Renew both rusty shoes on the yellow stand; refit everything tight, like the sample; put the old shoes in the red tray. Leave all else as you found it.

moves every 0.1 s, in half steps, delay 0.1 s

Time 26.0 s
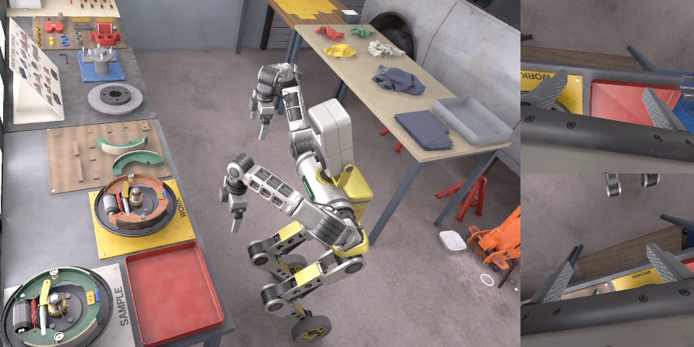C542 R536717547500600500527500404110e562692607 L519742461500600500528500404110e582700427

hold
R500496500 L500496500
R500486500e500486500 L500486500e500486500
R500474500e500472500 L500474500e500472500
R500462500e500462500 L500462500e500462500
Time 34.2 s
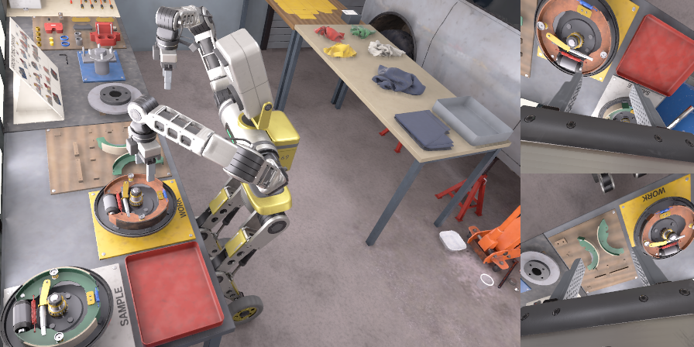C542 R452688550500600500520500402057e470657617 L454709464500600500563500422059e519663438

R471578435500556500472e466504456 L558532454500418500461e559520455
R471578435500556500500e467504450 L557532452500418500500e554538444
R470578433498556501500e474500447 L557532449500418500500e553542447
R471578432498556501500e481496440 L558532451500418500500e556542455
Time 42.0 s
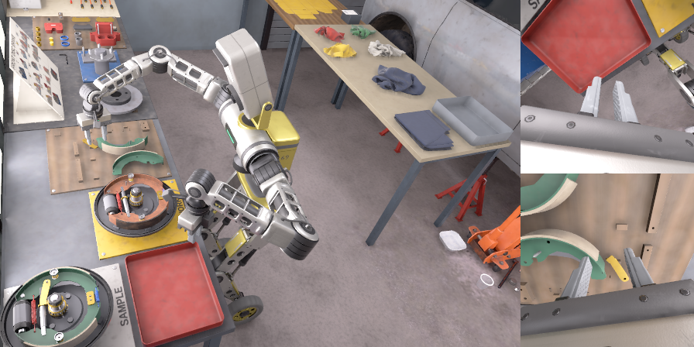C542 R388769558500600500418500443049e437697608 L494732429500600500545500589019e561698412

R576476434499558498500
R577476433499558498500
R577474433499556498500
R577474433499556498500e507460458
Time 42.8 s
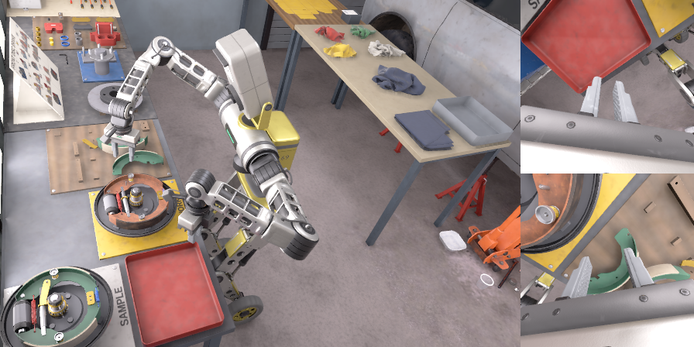C542 R421759528500600500403500524049e440682594 L494732429500600500545500589019e561698412

R579492431500556500500e520466432
R579496431500558500500e524466427
R579500431500558500500e527472424
R579500431499556498500e531476423
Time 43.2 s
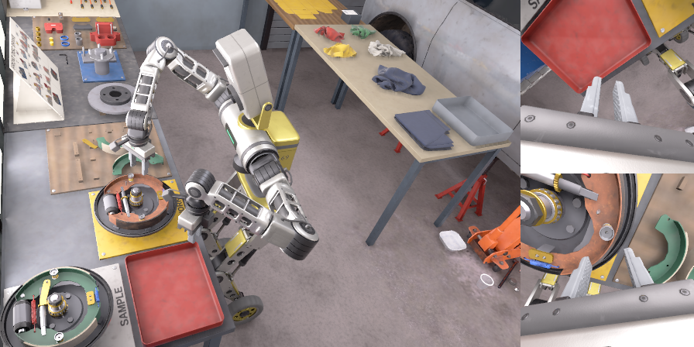C542 R438757513499600500421499562049e444675580 L494732429500600500545500589019e561698412

R577504433499554498500
R571510437500548500500
R550524457500536500500
R525538477499522498500
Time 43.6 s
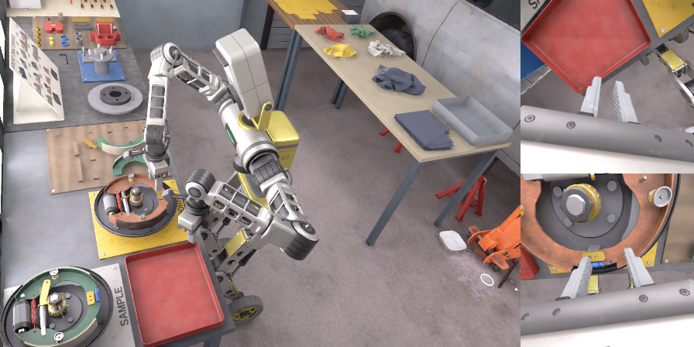C542 R455758499500600500451499587049e451670563 L494732429500600500545500589019e561698412

R509540491499510498500
R502532499
R500516500
hold
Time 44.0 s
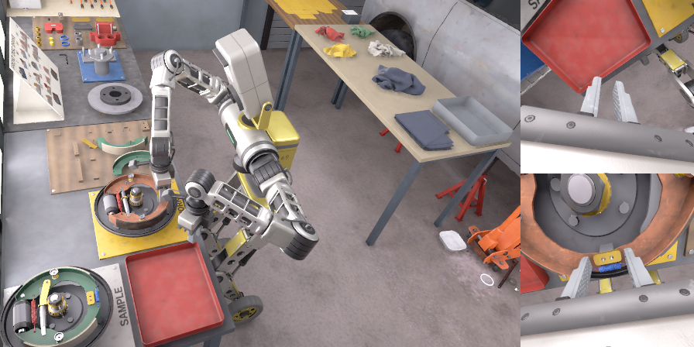C542 R458766496500600500461500592049e452673557 L494732429500600500545500589019e561698412

R498500501
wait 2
R500500500
R500500500500500500460
R500500500500500500460
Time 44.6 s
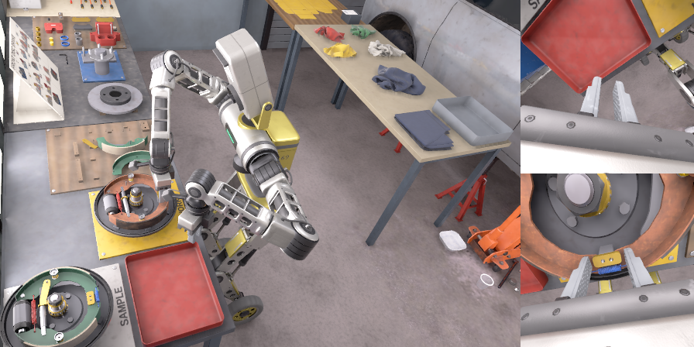C542 R458766496500600500460500592049e452673557 L494732429500600500545500589019e561698412

R500500500500500500460
R500500500500500500490
R500500500500500500490
R500500500500500500490
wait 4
R500496500
R500492500
R500488500
R500484500
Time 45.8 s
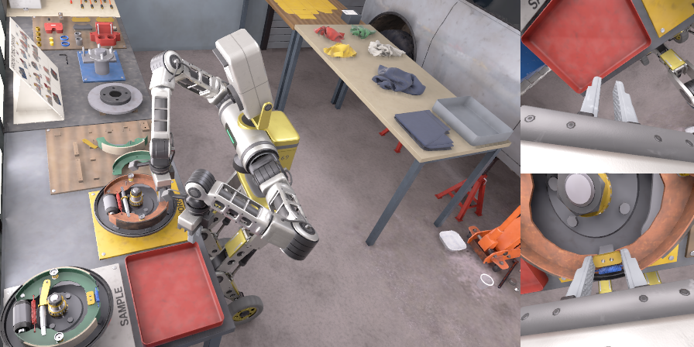C542 R458766496500600500461500592039e452673557 L494732429500600500545500589019e561698412

R500480500
R501474502
R499458508
R495462521
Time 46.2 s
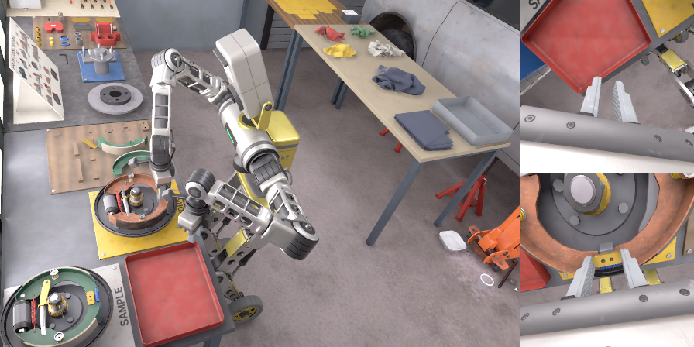C542 R458762496500600500461500592039e452672558 L494732429500600500545500589019e561698412

R488472553
R482484584
R478494600
R477500602
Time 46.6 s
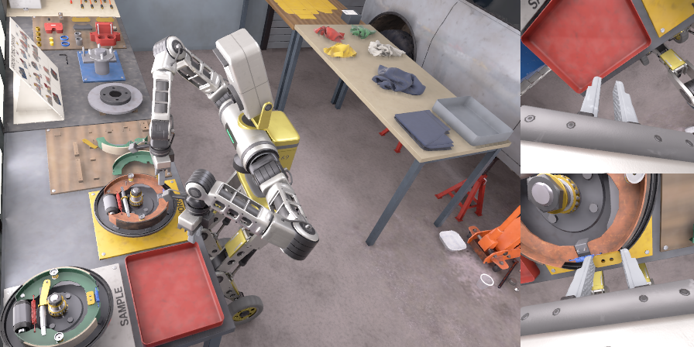C542 R455757509500600499461501592039e451667570 L494732429500600500545500589019e561698412

R478510600e498490587
R478520600e492508589
R479526598e477538602
R479530598e473564613
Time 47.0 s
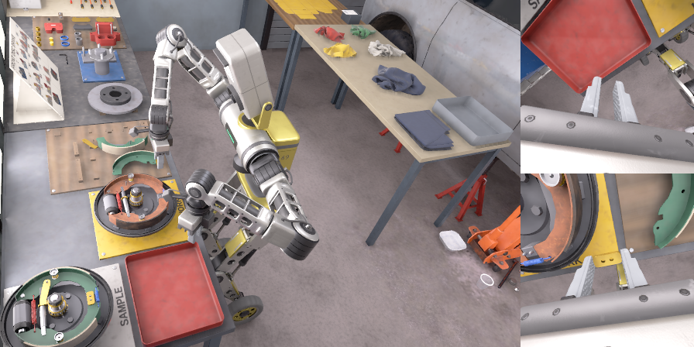C542 R450760531500600500460500592039e450666590 L494732429500600500545500589019e561698412

R478530597e482578619
R478530597e496588621
R477530595e510594621
R477530595e527598613
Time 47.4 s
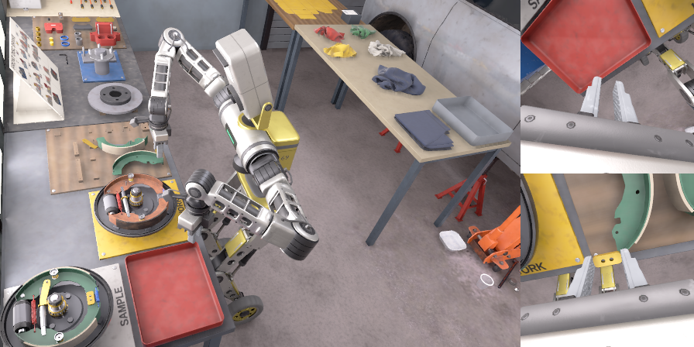C542 R446766552500600499460501592039e446683616 L494732429500600500545500589019e561698412

R478532597e545600608
R479534594e559592596
R481542580e557576573
R485550562e545550546
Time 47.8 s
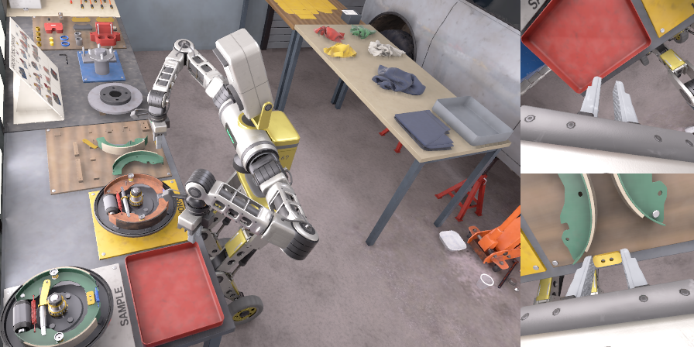C542 R441774572500600499461501592039e455704640 L494732429500600500545500589019e561698412

R491554536e522528521
R495550511e502518506
R500538500
R500526497
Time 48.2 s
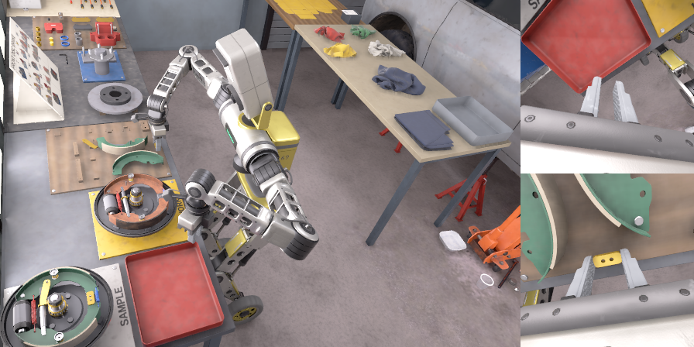C542 R440785579501600500460500592039e461712646 L494732429500600500545500589019e561698412

R499514498
R500504500
hold
hold
R500500500500500500510
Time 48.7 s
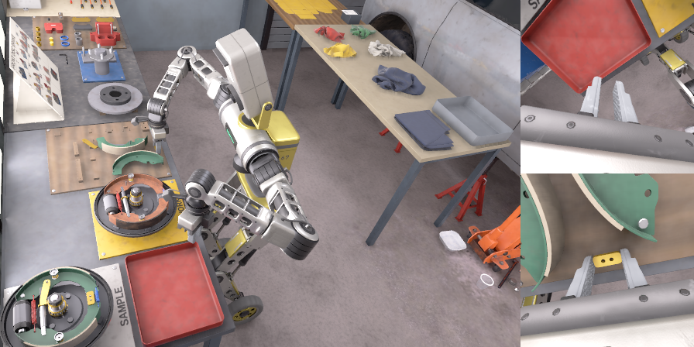C542 R440787579500600500461500592039e460713645 L494732429500600500545500589019e561698412

hold
hold
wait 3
R500492500
R500480500
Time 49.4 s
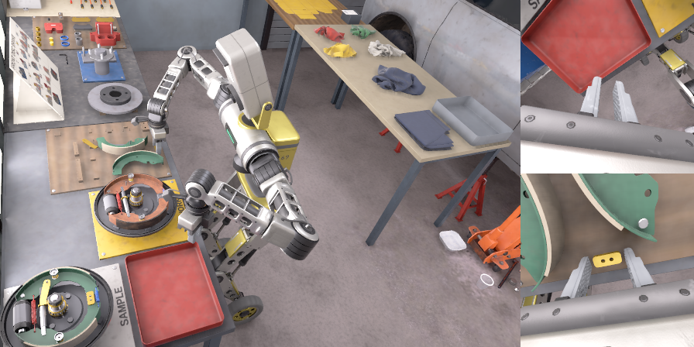C542 R440787579500600500461500592049e460713645 L494732429500600500545500589019e561698412

R500456497
R502438489
R513436459
R521446426500500500496
